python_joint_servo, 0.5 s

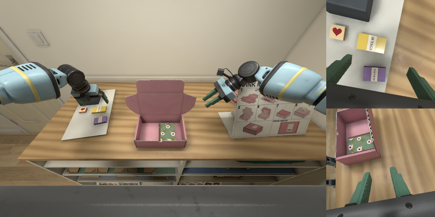R joints 99 47 -96 76 128 -66 -72, 547 -219 172, -1 64 -77, 100 1 0, 38. L joints 106 49 -108 77 86 -63 39, 595 381 124, 27 4 -96, 14 -99 0, 110. Torso joints 502. Base. Head 0 46. Camera 115 0 568, 70 0 -72, 0 -100 0
right.servo_j([1.735, 0.816, -1.677, 1.323, 2.241, -1.154, -1.258])
right.gripper.move(0.038)
left.servo_j([1.848, 0.852, -1.886, 1.348, 1.505, -1.108, 0.672])
left.gripper.move(0.110)
torso.move(0.502)
base.move(0.000, 0.000, 0.000)
head.move(0.001, 0.801)

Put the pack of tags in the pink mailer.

right.servo_j([1.730, 0.814, -1.678, 1.320, 2.243, -1.153, -1.260])
left.servo_j([1.677, 0.735, -1.840, 1.014, 1.538, -0.977, 0.482])
torso.move(0.503)
